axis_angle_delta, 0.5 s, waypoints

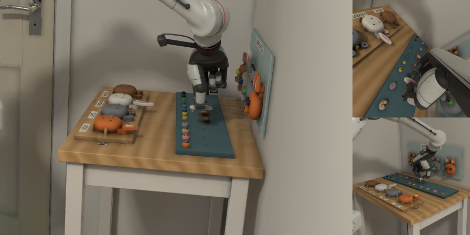R 685 -188 46, 9 -6 -99, 40 92 -2, 6, tips 25 47 155, 26 85 157, 9 63 92, -14 60 82, -31 59 74. Base. Camera 6 -1567 460, 39 88 -28, 92 -38 8

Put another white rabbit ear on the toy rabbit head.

position: -6.8 16.0 0.2; rotation: -0.90 0.41 -0.13 2.0; gripper: 0.0; thumb: 0.0 0.4 -0.1; index: 0.1 -0.4 -0.2; middle: 0.0 0.0 0.0; ring: 0.0 0.0 0.0; little: 0.1 0.0 0.0
base: 0.0 0.0 0.0
